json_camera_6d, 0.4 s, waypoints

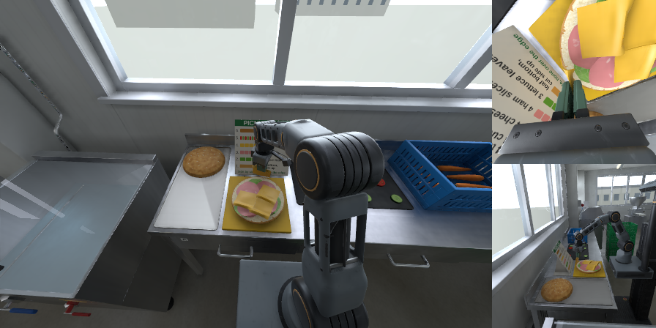R 69 15 710, 1 68 73, -44 66 -61, 5. Base. Camera 648, 0 -70 -72
{"arm": {"position": [0.069, 0.015, 0.710], "rotation": [0.900, 0.315, -0.302, -0.436, 0.663, -0.609], "gripper": 0.005}, "base": [0.000, 0.000, 0.000]}

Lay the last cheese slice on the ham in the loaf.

{"arm": {"position": [0.031, 0.084, 0.700], "rotation": [0.893, 0.324, -0.312, -0.450, 0.660, -0.602], "gripper": 0.006}, "base": [0.000, 0.000, 0.000]}
